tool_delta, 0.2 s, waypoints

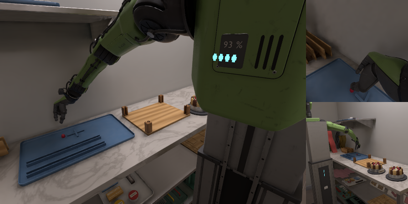R -501 389 712, -20 93 -32, -85 0 53, 18, tips 15 23 125, 15 69 126, 6 44 74, -10 40 66. Base. Camera 1323, -1 39 92, 100 3 0

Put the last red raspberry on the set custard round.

R491499522500500500501t500500500i500500500m500499499r500500500 B500500500
